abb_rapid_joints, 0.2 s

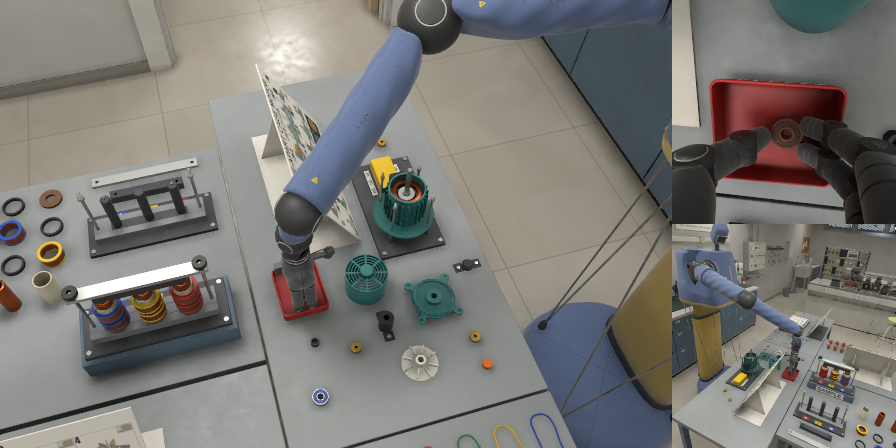R joints 85 19 -122 60 -60 9 44, 931 -213 33, 0 -5 -100, -3 100 -5, 28, tips 0 -25 177, 15 26 178, -15 25 178. Torso joints 875. Base. Camera 1033 484 1357, -15 -54 -83, -96 27 0
MoveAbsJ [84.6,18.7,-122.0,60.1,-59.8,9.2,44.2], vmax, fine, tool0;
g_MoveTo 28.3;
Set_thumb [0.0,-25.5,176.7];
Set_index [15.2,25.6,177.9];
Set_middle [-15.2,25.1,178.4];
Set_torso [875.1];
Set_base [0.0,0.0,0.0];

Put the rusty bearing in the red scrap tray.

MoveAbsJ [85.4,18.9,-122.0,61.1,-60.4,9.1,44.6], vmax, fine, tool0;
g_MoveTo 27.9;
Set_thumb [0.0,-25.1,176.6];
Set_index [15.2,26.3,178.7];
Set_middle [-15.2,25.0,178.5];
Set_torso [876.5];
